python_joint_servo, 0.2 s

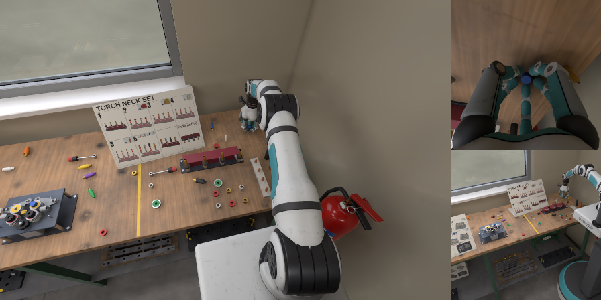R joints 11 72 50 0 57 115, 760 -139 866, 0 0 -100, -59 -81 0, 28, tips 0 -23 147, 21 -7 146, 13 18 147, -13 18 147, -21 -7 146. Torso joints 764. Base. Camera 16 169 1702, 59 -14 -80, -23 -97 0
arm.servo_j([0.198, 1.260, 0.875, 0.003, 1.000, 2.001])
arm.gripper.move(0.028)
arm.move_thumb(0.000, -0.023, 0.147)
arm.move_index(0.021, -0.007, 0.146)
arm.move_middle(0.013, 0.018, 0.147)
arm.move_ring(-0.013, 0.018, 0.147)
arm.move_little(-0.021, -0.007, 0.146)
torso.move(0.764)
base.move(0.000, 0.000, 0.000)

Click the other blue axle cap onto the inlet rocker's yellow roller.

arm.gripper.move(0.018)
arm.move_thumb(0.000, -0.018, 0.147)
arm.move_index(0.017, -0.005, 0.146)
arm.move_middle(0.010, 0.013, 0.147)
arm.move_ring(-0.010, 0.014, 0.147)
arm.move_little(-0.017, -0.005, 0.146)
